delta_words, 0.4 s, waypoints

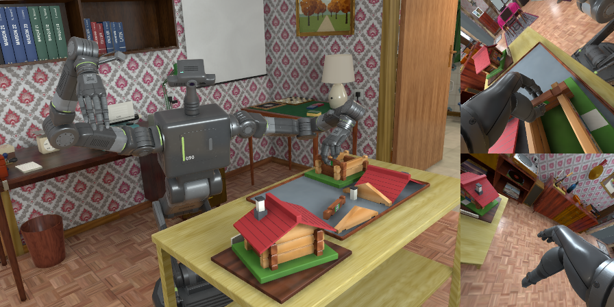R -384 237 1119, 0 100 0, 38 0 -93, 96, tips 15 -12 123, 21 106 124, 4 106 125, -13 107 122, -28 104 102. L 370 552 1536, -4 100 1, 82 3 57, 21, tips 15 -27 124, 24 -63 126, 7 -63 125, -10 -42 56, -22 -42 51. Base. Camera 1445, -2 31 95, 100 7 0

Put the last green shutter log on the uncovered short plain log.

R right 0 L left 1 up 19 near 2 ccw 1 open 10t500504500i500493500m500494500r500501506l501502506 B500500500
